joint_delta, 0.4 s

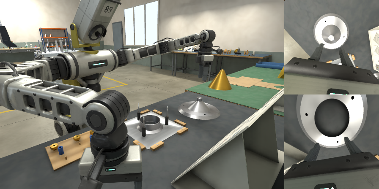R joints 95 44 -100 61 -83 86 -112, 558 -350 901, 0 0 -100, -78 -63 0, 80. L joints 107 49 -95 68 -82 102 -126, 523 362 1023, 0 0 -100, 58 -82 0, 53. Torso joints 356. Base. Camera 747 -508 1224, -55 76 -34, 81 58 -1

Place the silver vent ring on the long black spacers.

R450442502289507475405500 B500500500
